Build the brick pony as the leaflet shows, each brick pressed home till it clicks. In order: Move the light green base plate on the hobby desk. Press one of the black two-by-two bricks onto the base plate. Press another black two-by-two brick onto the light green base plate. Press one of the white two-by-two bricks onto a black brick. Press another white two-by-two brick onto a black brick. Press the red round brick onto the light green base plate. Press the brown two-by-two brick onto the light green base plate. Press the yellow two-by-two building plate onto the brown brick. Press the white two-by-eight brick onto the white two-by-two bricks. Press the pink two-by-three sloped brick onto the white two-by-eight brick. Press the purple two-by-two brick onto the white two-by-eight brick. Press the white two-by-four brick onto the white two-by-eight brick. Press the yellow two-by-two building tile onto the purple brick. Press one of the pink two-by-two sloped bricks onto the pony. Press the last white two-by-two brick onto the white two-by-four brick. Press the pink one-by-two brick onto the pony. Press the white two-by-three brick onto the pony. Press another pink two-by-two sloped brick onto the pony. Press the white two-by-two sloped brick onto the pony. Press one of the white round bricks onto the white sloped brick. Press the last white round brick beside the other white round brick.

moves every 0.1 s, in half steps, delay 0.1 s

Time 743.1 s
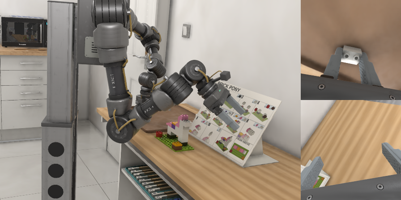C514 R583582532576563483464519409110e488599548 L507641701500600500569500427031e506536754

hold
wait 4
L500476500
L502448496500498500500
L509426482500492500500e534460497
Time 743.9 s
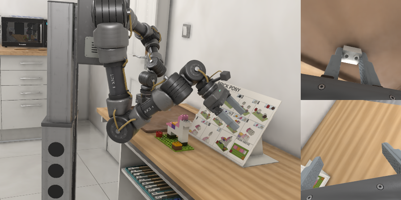C514 R583582532576563483464519409110e488599548 L507638701500600500569500427030e506535754

L519420465500484500500e564458476
L534428443500474500500e596464446
L543442427502466501500
L549450418502462501500
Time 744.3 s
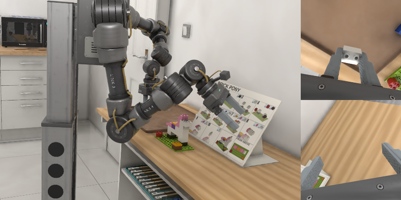C514 R582582532576563483464519409110e488599548 L511623692501600499578499438030e517527750

L549450416500462500500
L548450416499460502500
L545452417499460502500
L545454417500462500500
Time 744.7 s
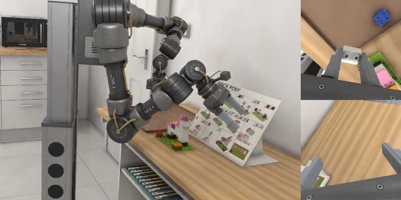C514 R583582532576563483464519409110e488599548 L521612675500600500592500461030e539521730

L548458416500462500500e555450404
L548462416500462500500
L548468416500462500500
L547474418500462500500
